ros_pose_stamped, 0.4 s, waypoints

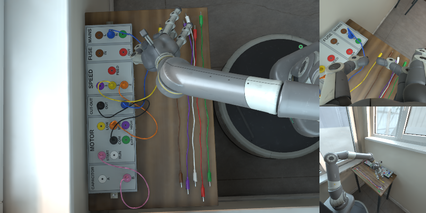R 501 -328 131, -2 -64 -77, -98 -13 13, 17, tips 0 -22 158, 30 118 163, 0 19 160, -30 124 157. Base. Camera 614 12 1373, -4 -11 -99, -90 43 -1
pose: {position: {x: 0.5012, y: -0.3279, z: 0.1309}, orientation: {x: 0.721, y: -0.605, z: 0.210, w: 0.266}}
gripper: {position: 0.0175}
thumb: {thumb_x: 0.0000, thumb_y: -0.0217, thumb_z: 0.1577}
index: {index_x: 0.0303, index_y: 0.1179, index_z: 0.1629}
middle: {middle_x: 0.0000, middle_y: 0.0191, middle_z: 0.1603}
ring: {ring_x: -0.0303, ring_y: 0.1245, ring_z: 0.1573}
base: {forward: 0.0000, left: 0.0000, turn_left: 0.000}

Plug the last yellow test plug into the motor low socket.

pose: {position: {x: 0.4508, y: -0.3639, z: 0.0729}, orientation: {x: 0.691, y: -0.643, z: 0.187, w: 0.273}}
gripper: {position: 0.0172}
thumb: {thumb_x: 0.0000, thumb_y: -0.0214, thumb_z: 0.1575}
index: {index_x: 0.0303, index_y: 0.1209, index_z: 0.1599}
middle: {middle_x: 0.0000, middle_y: 0.0190, middle_z: 0.1602}
ring: {ring_x: -0.0303, ring_y: 0.1247, ring_z: 0.1572}
